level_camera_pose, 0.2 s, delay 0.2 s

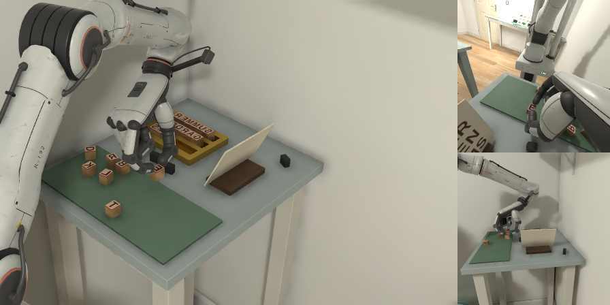R -107 715 995, 24 93 -27, -63 -7 -77, 7, tips 24 47 155, 25 86 157, 9 64 89, -15 61 79, -32 60 72. Camera 769, 3 55 83, 100 -6 0
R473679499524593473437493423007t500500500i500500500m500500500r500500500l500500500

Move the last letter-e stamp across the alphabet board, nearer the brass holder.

R473681499523594473435494424000t500503498i501497499m500500502r500499502l501499502
